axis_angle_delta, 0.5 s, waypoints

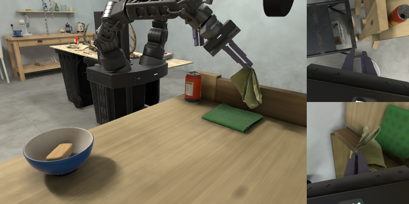R 815 -181 191, 63 40 -67, -56 -36 -74, 5. L 481 45 213, 24 -10 -97, -38 -93 0, 20. Camera 1108 -916 339, -65 67 -36, 72 70 0

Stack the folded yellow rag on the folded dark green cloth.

right position: -5.9 -6.8 -10.2; rotation: 0.54 -0.84 -0.07 3.5
left position: 0.0 0.0 0.0
